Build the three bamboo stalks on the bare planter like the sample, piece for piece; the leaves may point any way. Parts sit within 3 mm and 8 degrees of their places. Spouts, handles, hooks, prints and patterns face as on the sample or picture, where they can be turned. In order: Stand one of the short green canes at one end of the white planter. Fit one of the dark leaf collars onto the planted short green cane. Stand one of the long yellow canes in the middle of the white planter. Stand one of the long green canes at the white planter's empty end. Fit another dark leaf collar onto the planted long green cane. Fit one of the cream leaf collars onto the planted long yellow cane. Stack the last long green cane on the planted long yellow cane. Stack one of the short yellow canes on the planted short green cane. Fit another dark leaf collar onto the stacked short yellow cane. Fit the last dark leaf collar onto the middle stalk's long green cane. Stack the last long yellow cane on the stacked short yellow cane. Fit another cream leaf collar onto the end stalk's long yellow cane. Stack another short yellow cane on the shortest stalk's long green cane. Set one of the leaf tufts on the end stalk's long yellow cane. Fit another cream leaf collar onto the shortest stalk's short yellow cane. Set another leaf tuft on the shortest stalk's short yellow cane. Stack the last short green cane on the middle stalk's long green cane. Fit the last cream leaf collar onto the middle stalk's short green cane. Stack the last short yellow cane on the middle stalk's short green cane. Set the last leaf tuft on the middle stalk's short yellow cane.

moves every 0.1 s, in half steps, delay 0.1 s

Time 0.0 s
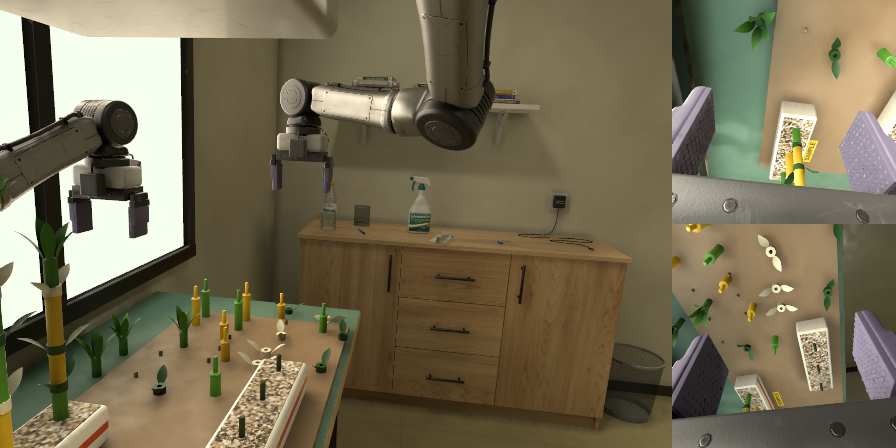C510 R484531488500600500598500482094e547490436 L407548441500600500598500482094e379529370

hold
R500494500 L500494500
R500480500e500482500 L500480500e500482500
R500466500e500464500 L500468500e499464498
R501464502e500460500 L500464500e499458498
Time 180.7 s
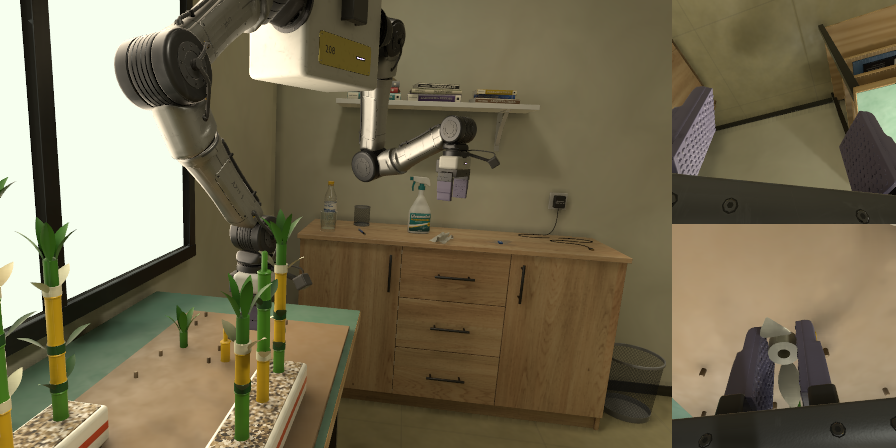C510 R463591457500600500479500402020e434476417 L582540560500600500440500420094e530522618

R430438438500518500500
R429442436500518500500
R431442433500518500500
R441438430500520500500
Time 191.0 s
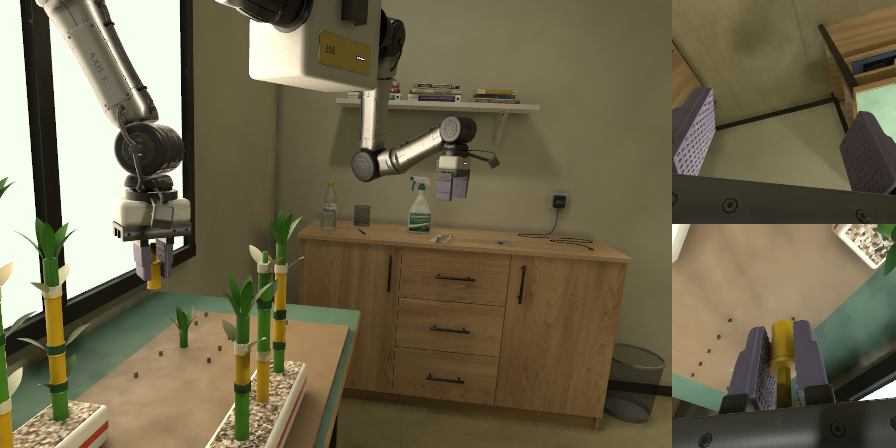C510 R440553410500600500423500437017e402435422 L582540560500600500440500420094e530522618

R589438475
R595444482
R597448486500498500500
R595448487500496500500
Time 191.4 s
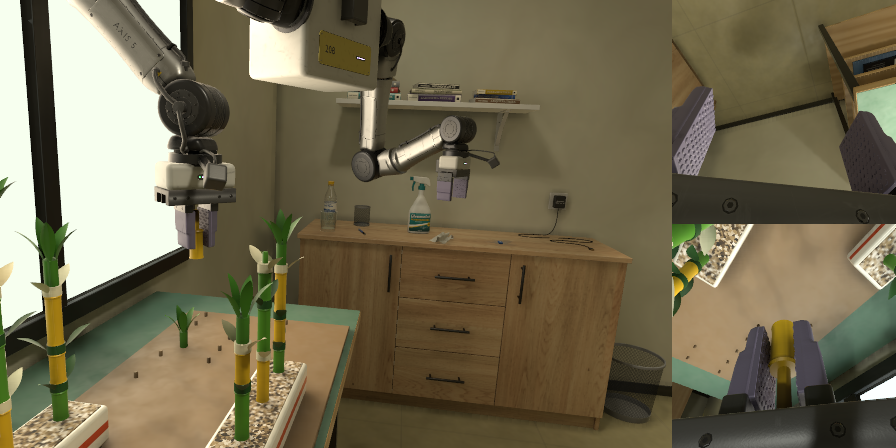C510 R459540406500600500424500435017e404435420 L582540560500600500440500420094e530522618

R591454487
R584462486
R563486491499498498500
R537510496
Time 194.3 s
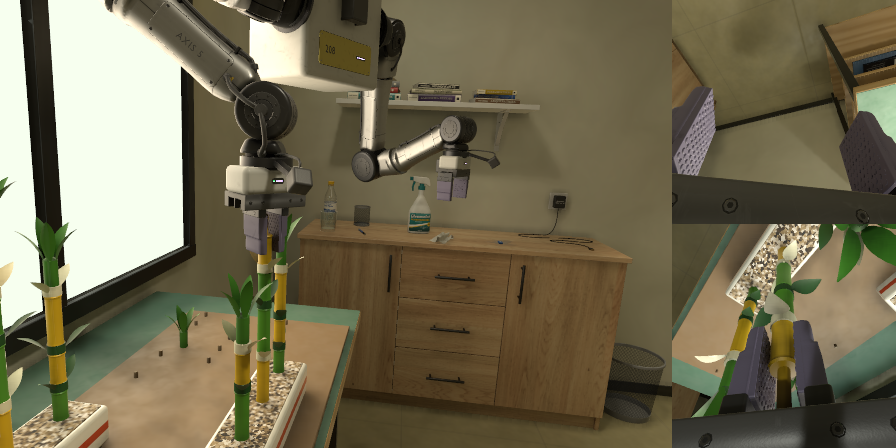C510 R479543403500600500425500434017e418443412 L582540560500600500440500420094e530522618

hold
hold
hold
hold
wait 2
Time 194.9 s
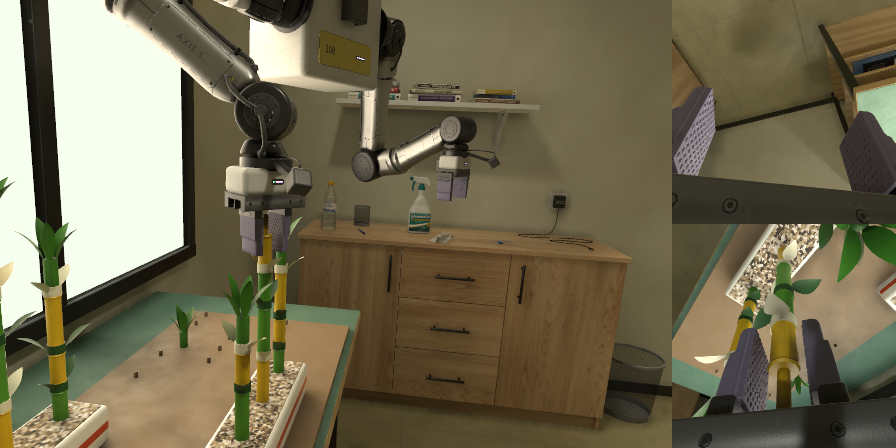C510 R478543403500600500425500434028e418443412 L582540560500600500440500420094e530522618

R500476500
R498452501
R483430507
R464426517500502500500
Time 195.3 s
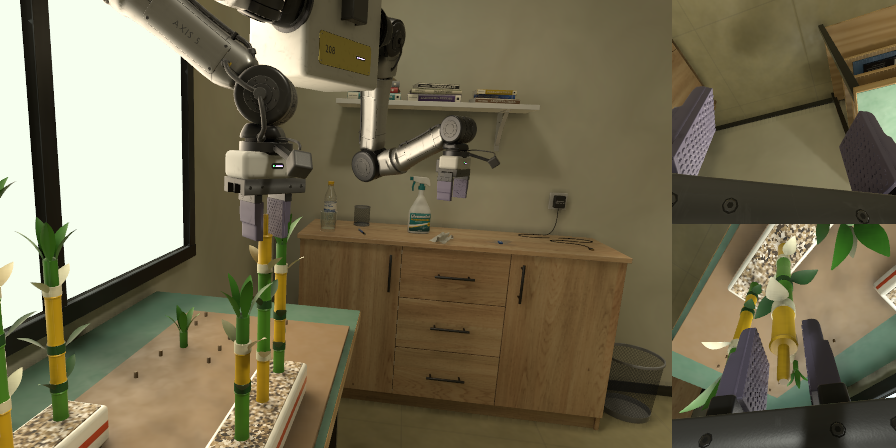C510 R478536403500600500425500434028e415441414 L582540560500600500440500420094e530522618

R435460531
R416504541500504500540
R408538545501504502540
R412552543501504502540
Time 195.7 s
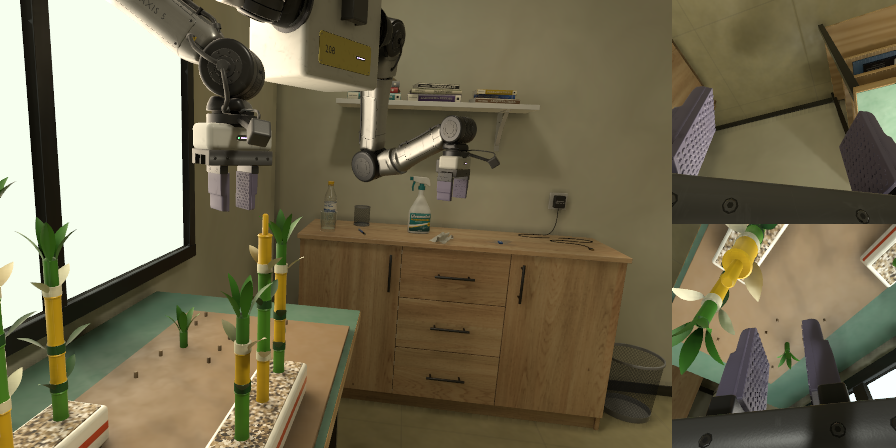C510 R464531410500600499424500435028e403433421 L582540560500600500440500420094e530522618

R416560543500504500540
R421562547500504500540
R427564554500504500533
R435564560
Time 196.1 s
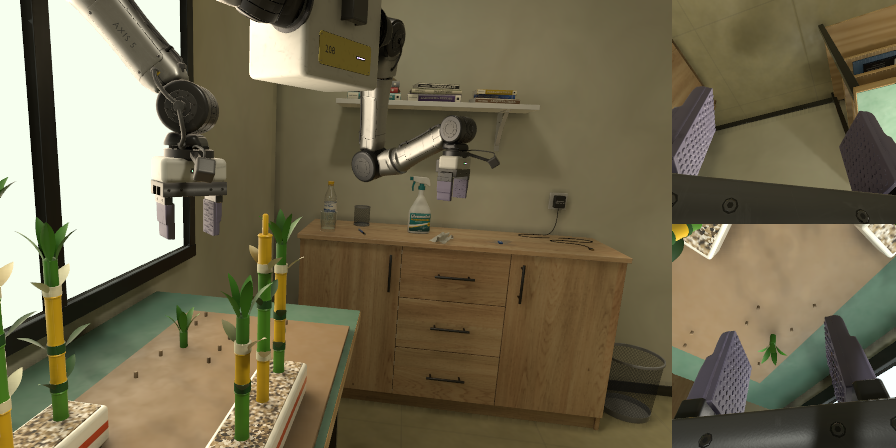C510 R446544420499600500422499438061e399431424 L582540560500600500440500420094e530522618

R441564568502502499500
R449564573500504500500
R459562579500504500500
R468562583500504500500
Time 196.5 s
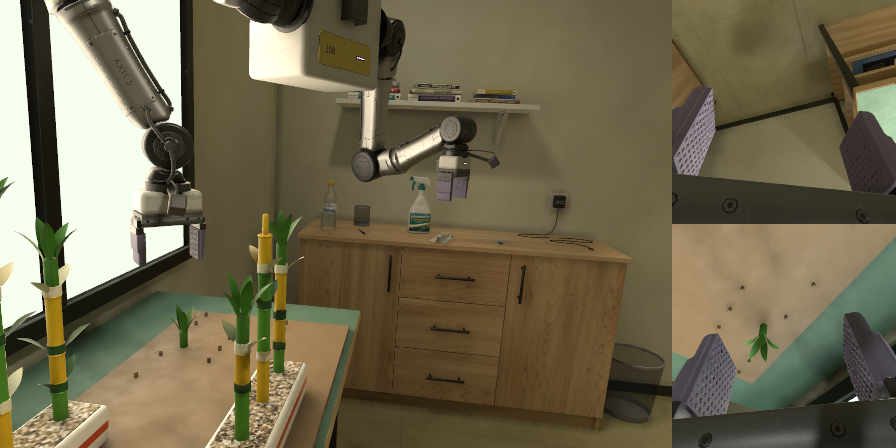C510 R433559437500600500420500440081e404438420 L582540560500600500440500420094e530522618

R477562588500504500500e539574483
R482562589500504500500 Le500500500
R482564596500504500500
R485562590500504500500
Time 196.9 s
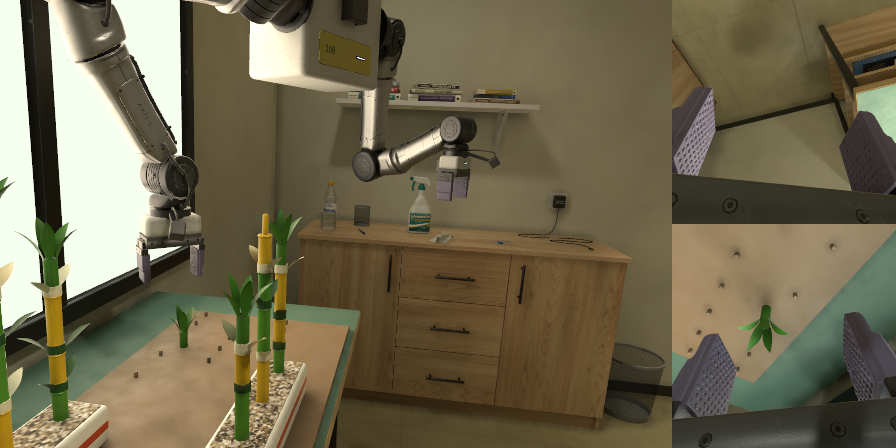C510 R429571454500600500419500441081e410450418 L582540560500600500440500420094e531522618

R487558577500504500500
R488558570
R491552550500502500500
R496542530e518548516
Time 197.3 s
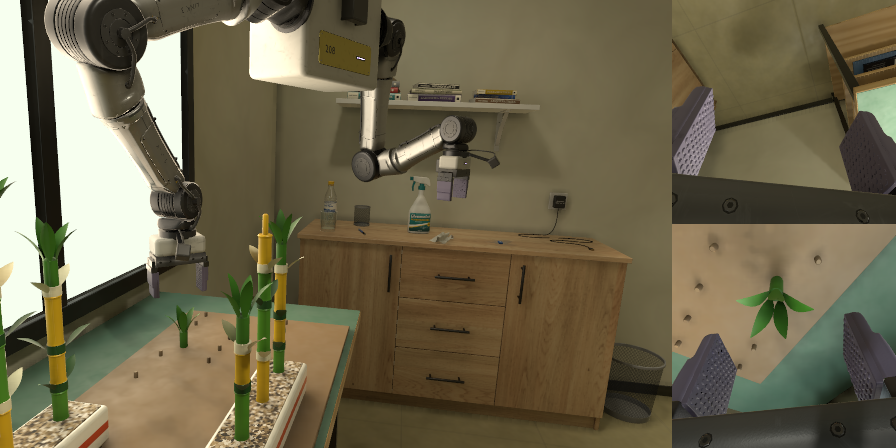C510 R426585471500600500418500443081e416473423 L582540560500600500440500420094e530522618

R497524511
R499508503
hold
hold
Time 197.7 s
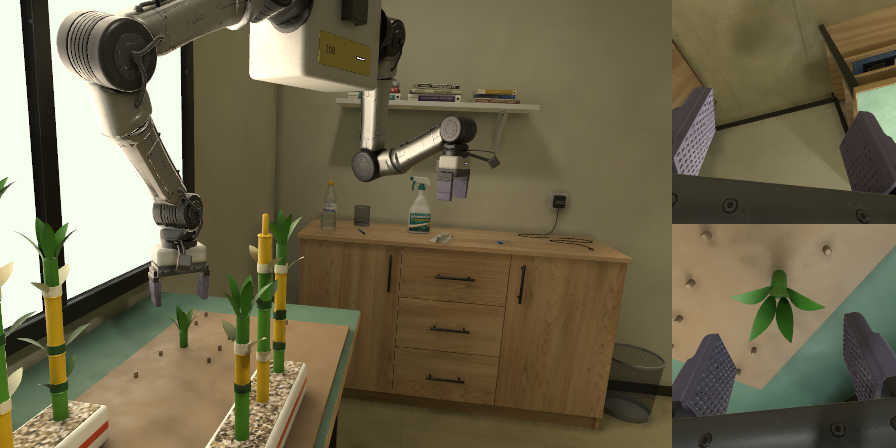C510 R425588473500600500417500444081e418476424 L582540560500600500440500420094e530522618

hold
hold
R501500497
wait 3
R502514492
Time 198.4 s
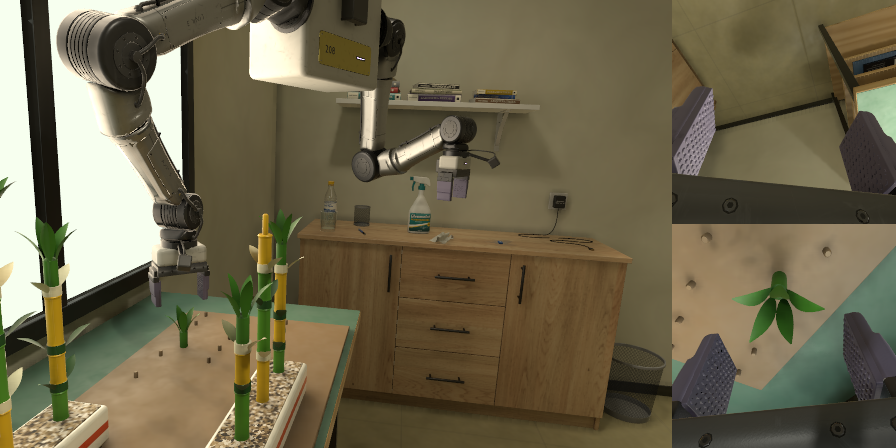C510 R426588472500600500417500444081e418476424 L582540560500600500440500420094e530522618

R506532485
R508546489
R504550495501500502460
R502542499500500500460
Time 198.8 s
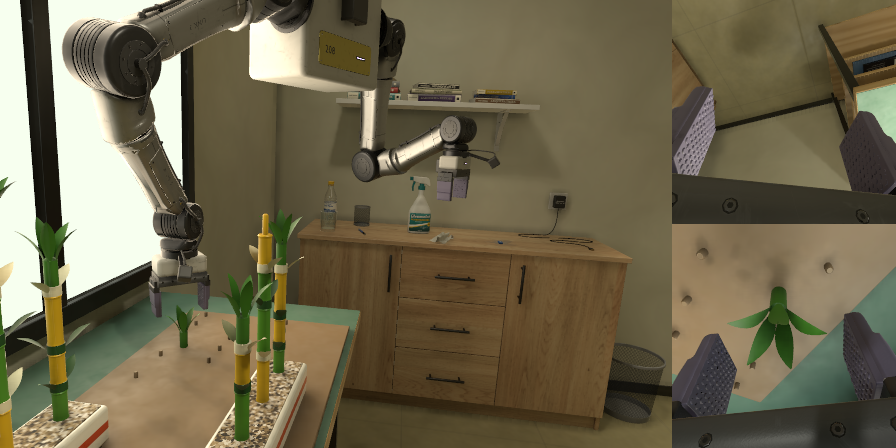C510 R427594470500600500418500443081e420480425 L582540560500600500440500420094e530522618

R502528499500500500460
R498514501
R499504498500500500460e509506500
R500500500500500500490
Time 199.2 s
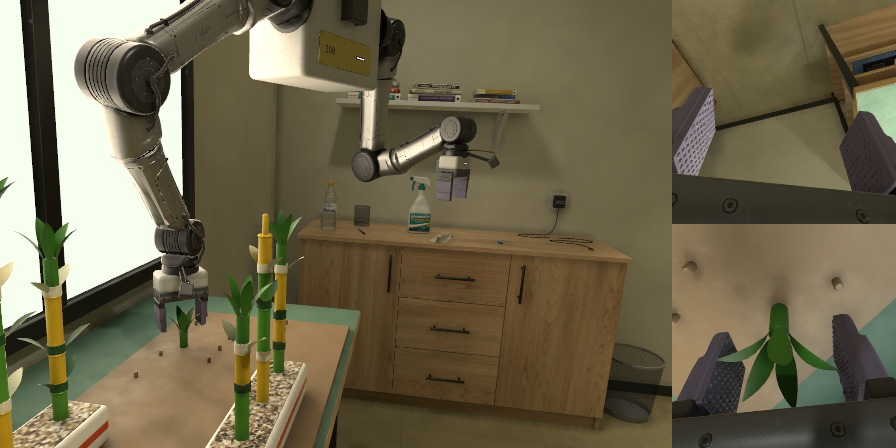C510 R427601470500600500417500444065e422485427 L582540560500600500440500420094e530522618

R500500500500500500490
R500500500500500500490
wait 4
R500476500
R502450499
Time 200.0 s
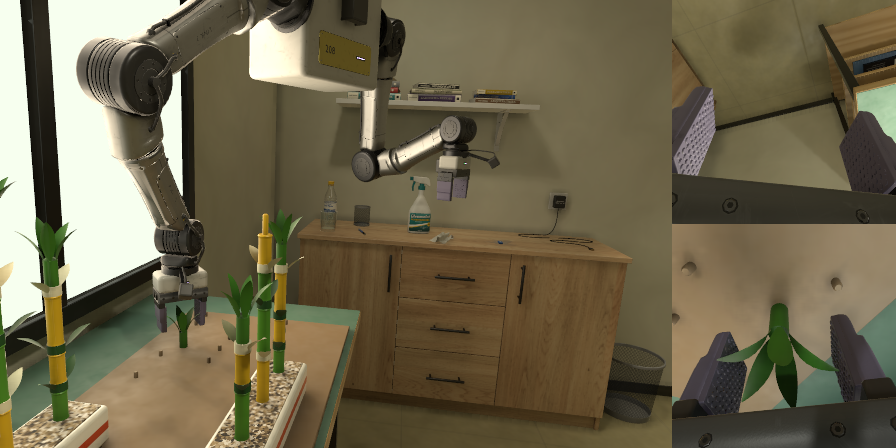C510 R427601470500600500417500444064e422485427 L582540560500600500440500420094e530522618

R506422490
R513404482
R522398470e475408466
R530402459
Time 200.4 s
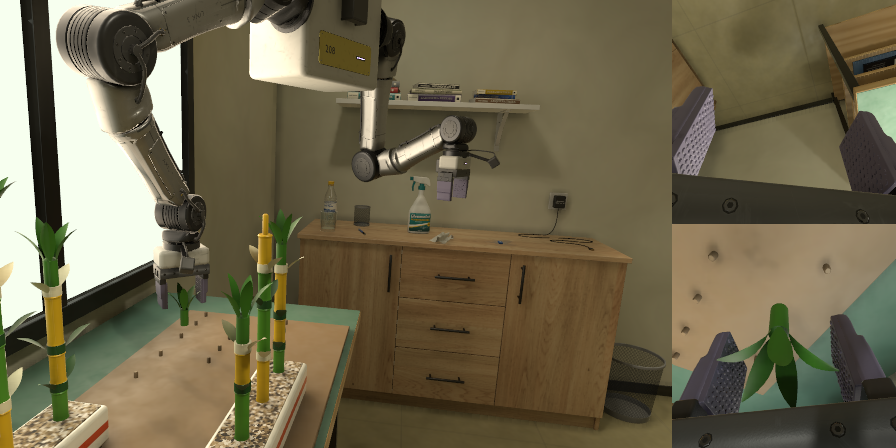C510 R429582467500600500417500444064e416467420 L582540560500600500440500420094e530522618

R540408448
R544414442500502500500
R549422435
R551426431
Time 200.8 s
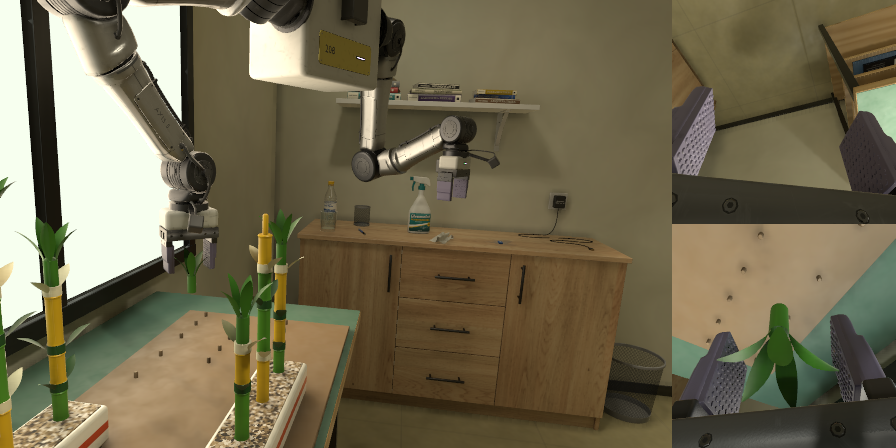C510 R437563456499600500417500444064e410448418 L582540560500600500440500420094e530522618

R553428430500502500500
R552430428
R554430427
R553430430499502498500
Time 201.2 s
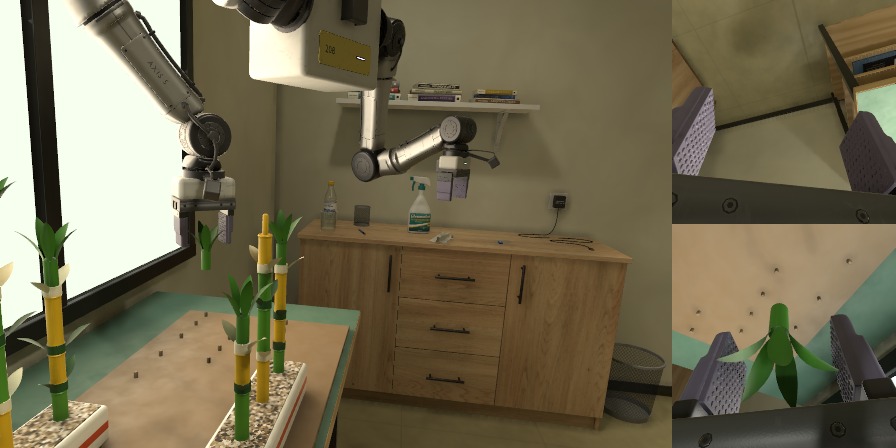C510 R448548441499600500416499445064e403435421 L582540560500600500440500420094e530522618

R553430430
R553432430500502500500
R553430430
R553430430
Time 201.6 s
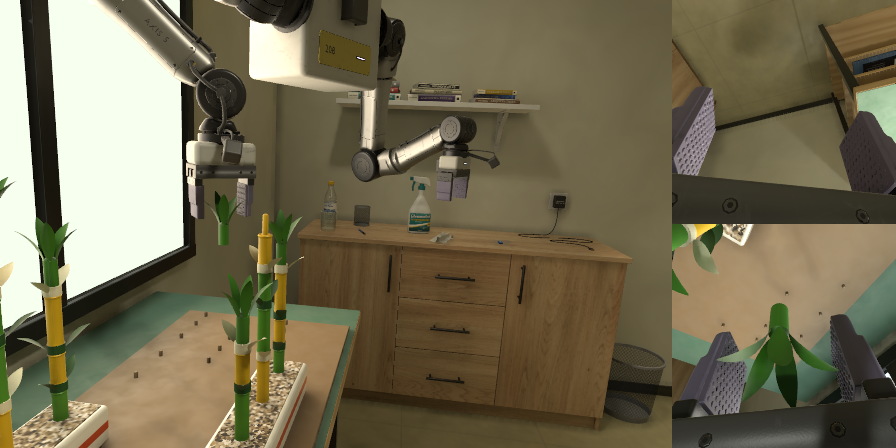C510 R460532426500600500416500446064e401430423 L582540560500600500440500420094e530522618

R550432429500502500500
R551434431
R551438434500502500500
R548448437
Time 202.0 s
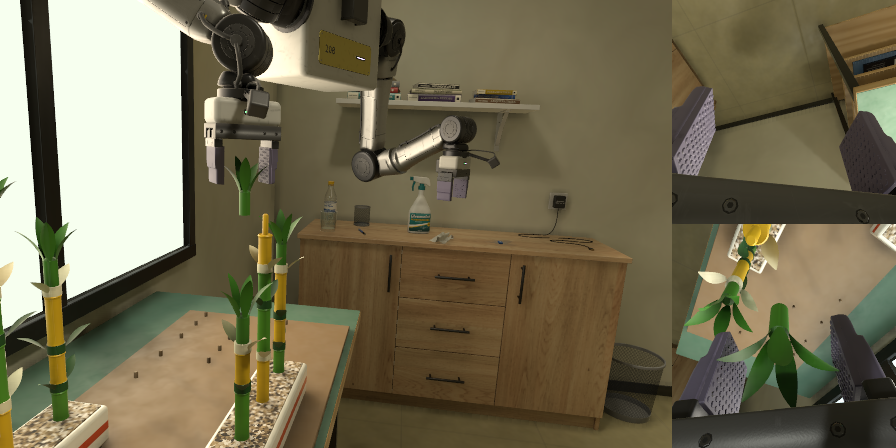C510 R471518411500600500415500447064e402430422 L582540560500600500440500420094e530522618

R536476453
R520502471
R509510488
hold
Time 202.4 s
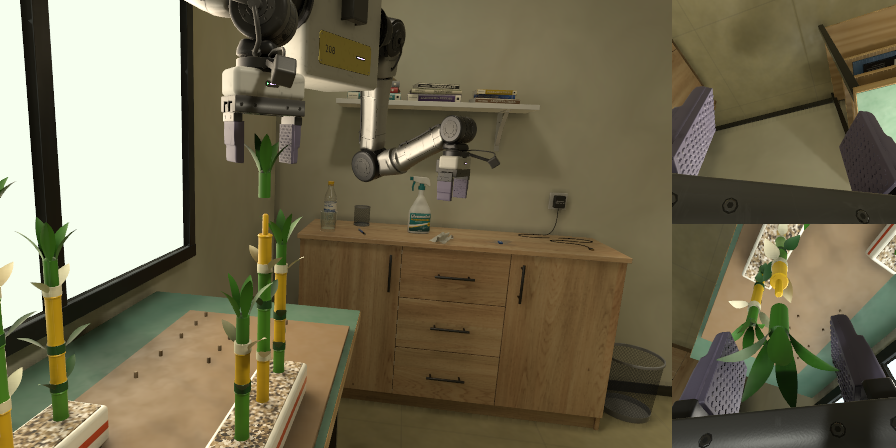C510 R477513403500600500415500447064e405432419 L582540560500600500440500420094e530522618

R500502500
hold
hold
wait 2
R500514500
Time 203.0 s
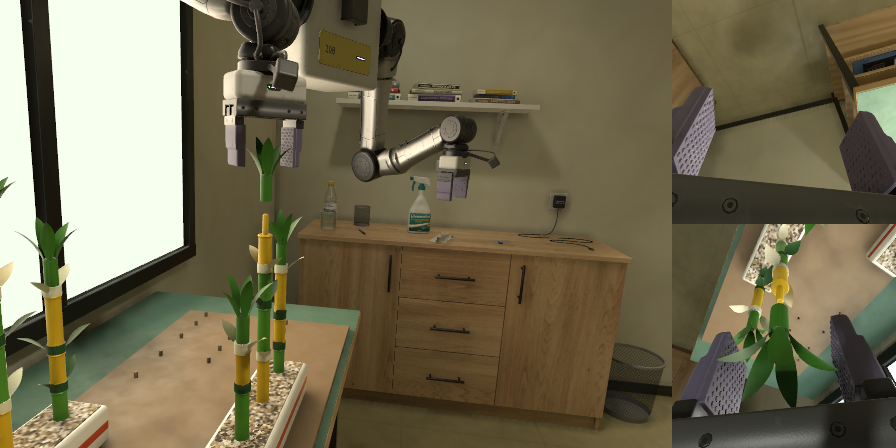C510 R478514402500600500415500447064e406433419 L582540560500600500440500420094e530522618

R500526500
R500526500
R499520498
R500520500
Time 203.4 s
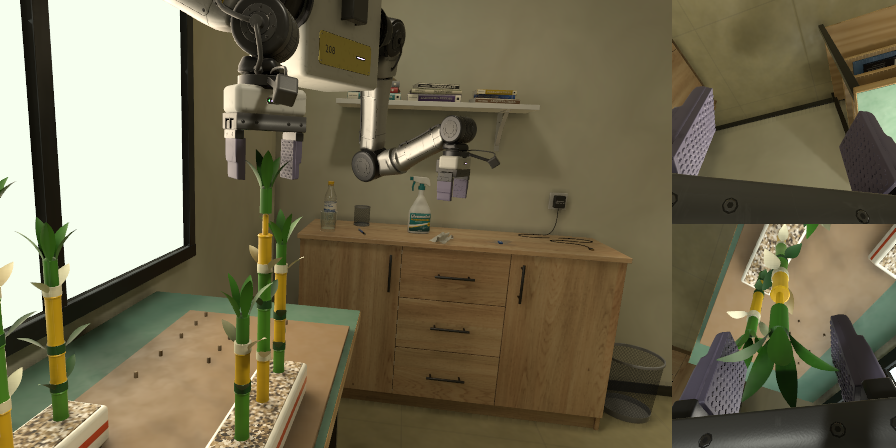C510 R478519402499600500415500447064e407434418 L582540560500600500440500420094e530522618

R501524502
R499526503
R497528504
R499530503
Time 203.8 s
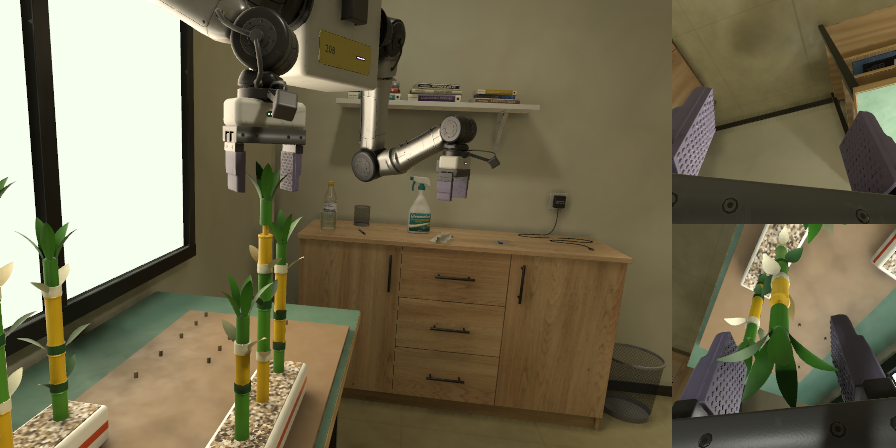C510 R478523402500600500415500447064e409436417 L582540560500600500440500420094e530522618

R499526503
R499518503
hold
hold
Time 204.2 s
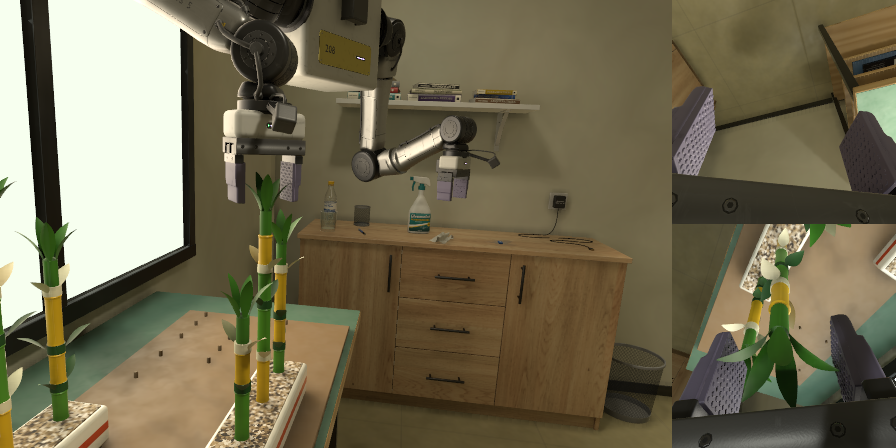C510 R478525402500600500415500447064e410437416 L582540560500600500440500420094e530522618

hold
R499506503
R498502501500500500514
R500502500
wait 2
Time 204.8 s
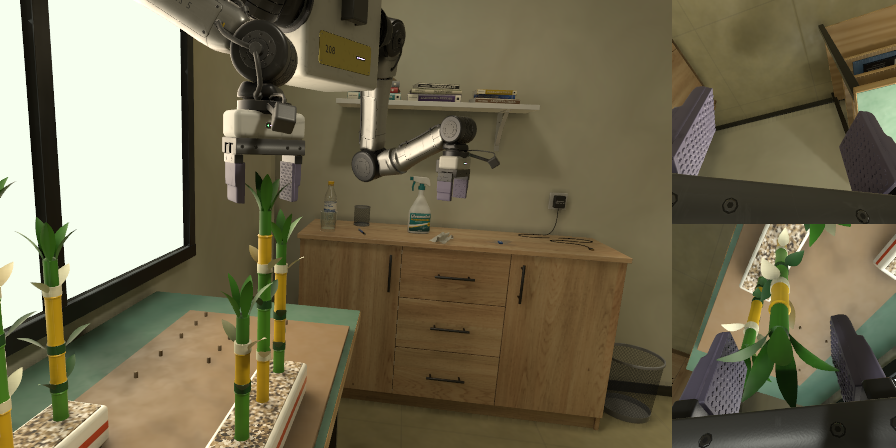C510 R478525402500600500415500447064e410437416 L582540560500600500440500420094e530522618

hold
R500500500
hold
hold
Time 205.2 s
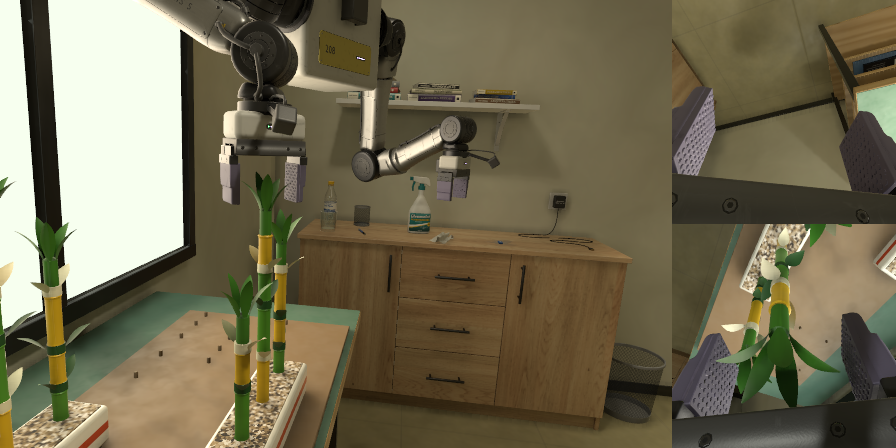C510 R478526402500600500415500447078e410437416 L582540560500600500440500420094e530522618

R500480500
R500460500
R500434500
R500416500500500500472
